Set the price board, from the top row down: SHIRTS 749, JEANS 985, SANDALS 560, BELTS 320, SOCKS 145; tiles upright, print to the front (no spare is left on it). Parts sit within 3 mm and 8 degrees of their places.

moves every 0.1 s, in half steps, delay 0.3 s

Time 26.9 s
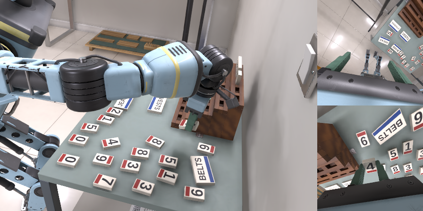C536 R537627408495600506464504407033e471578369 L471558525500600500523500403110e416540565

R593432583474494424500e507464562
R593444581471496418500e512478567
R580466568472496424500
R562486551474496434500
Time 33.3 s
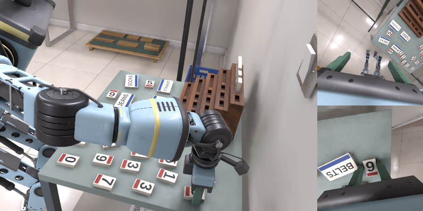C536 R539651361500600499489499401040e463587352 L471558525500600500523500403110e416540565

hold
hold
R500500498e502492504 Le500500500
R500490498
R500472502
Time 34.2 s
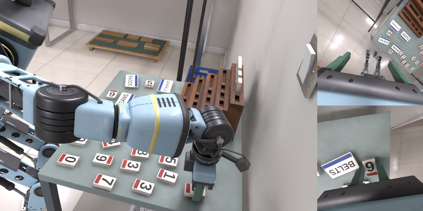C536 R539647361501600498489498401033e462586352 L471558525500600500523500403110e416540565

R539414589489506441500e479464488
R544418599489504439500e494470504
R551426606489502439500e512486519
R553432610491502439500e527490536
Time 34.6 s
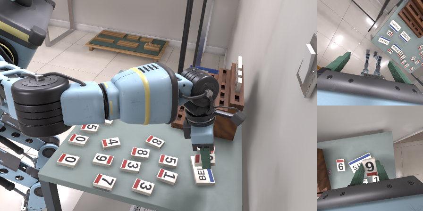C536 R545628374532594491486495401033e457578348 L471558525500600500523500403110e416540565

R553438610491504439500e536490551
R555444610491504437500
R555454606488502433500
R552464598488502431500
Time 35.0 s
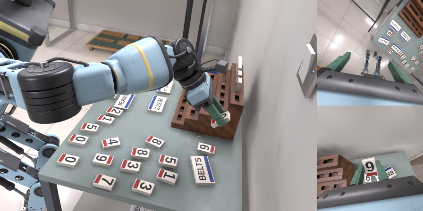C536 R556612397570569483481495402033e459573352 L471558525500600500523500403110e416540565

R545480579491502435500
R537494557491500445500
R527506532493500462500
R515514513496500480500
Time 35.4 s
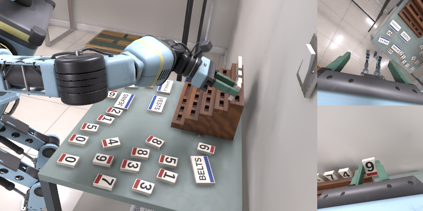C536 R568602420594525478478498402033e469574368 L471558525500600500523500403110e416540565

R508512503
R502506500
R500504498
R500502498
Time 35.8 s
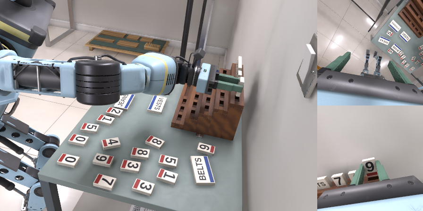C536 R573604427598501478478500402033e475582378 L471558525500600500523500403110e416540565

hold
hold
R500504500
R498510500
R498514500500500498500e502502506
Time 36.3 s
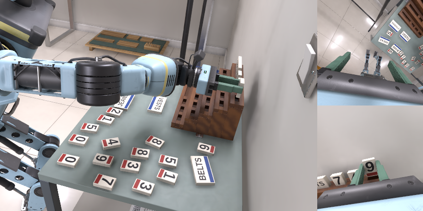C536 R573605427598501478478499402033e475582378 L471558525500600500523500403110e416540565

R500516498
R500518498
R500522500
R500522500
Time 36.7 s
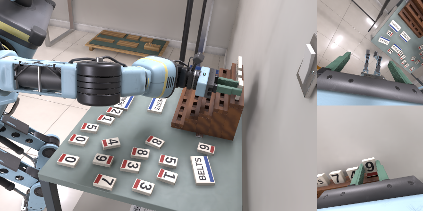C536 R573607427598500478478500402033e476583378 L471558525500600500523500403110e416540565

R500526500
hold
hold
R498494500
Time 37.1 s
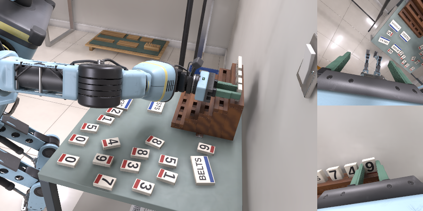C536 R573611427598500478478500402033e476585379 L471558525500600500523500403110e416540565

R498486500
R498476500
R498472500
R500472500
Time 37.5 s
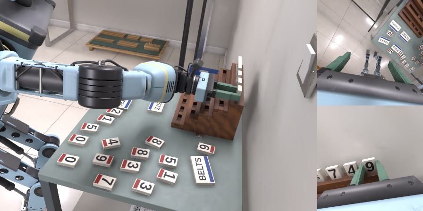C536 R573611427598500478478500402033e476585379 L471558525500600500523500403110e416540565

R500478500
R500490498
hold
hold
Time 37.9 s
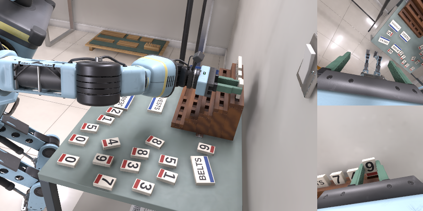C536 R572605427598500478478500402033e475582378 L471558525500600500523500403110e416540565

hold
R502504500502500504500
R502510500503500508500
R500516500
R500520500
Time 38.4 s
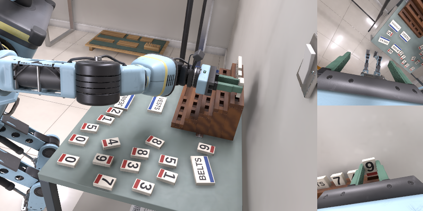C536 R572604427598500478478500402033e475582378 L471558525500600500523500403110e416540565

R500522500500500502500
R500520500
R500520500
R500524500e504504506
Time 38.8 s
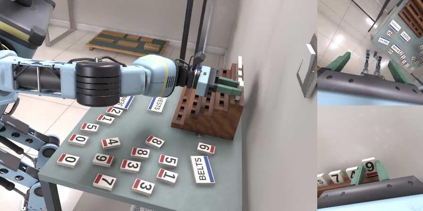C536 R573607427598504478478500402033e475583378 L471558525500600500523500403110e416540565

R500526500e500500504
hold
hold
hold
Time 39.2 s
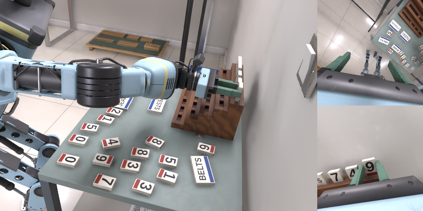C536 R573609427598503478478500402033e476584379 L471558525500600500523500403110e416540565

R500494500
R500486500
R500474500
R498472500
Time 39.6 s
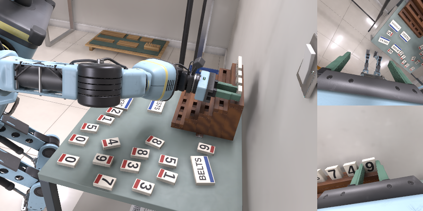C536 R573611427598504478478500402033e476584379 L471558525500600500523500403110e416540565

R498474500
R500480498
R502488498
hold
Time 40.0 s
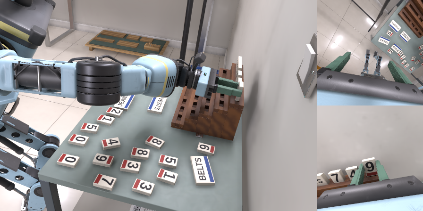C536 R572606427598505478478500402033e475581378 L471558525500600500523500403110e416540565

hold
hold
R500506500
R502512500
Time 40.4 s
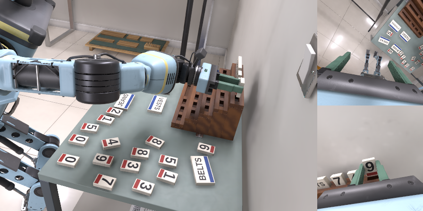C536 R573604427597505478478500402033e475581378 L471558525500600500523500403110e416540565

R502516500
R500518500
R498522500
R500522500
R500520498
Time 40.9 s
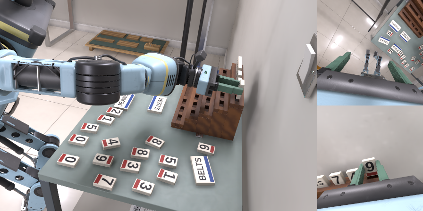C536 R573606427597505478478500402033e475582378 L471558525500600500523500403110e416540565

R500514498
hold
hold
hold
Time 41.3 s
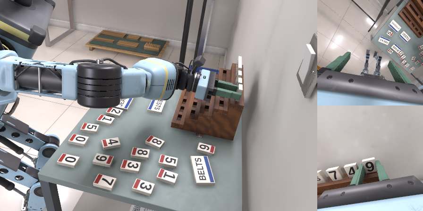C536 R573610427598505479478500402033e476584378 L471558525500600500523500403110e416540565

R500502498500500500510
hold
R500500500
hold
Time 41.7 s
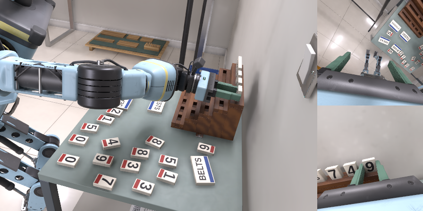C536 R573611427598505479478500402033e476585378 L471558525500600500523500403110e416540565

R494496502
R486490503
R469486509506500503500
R445484515519498508500e488476477
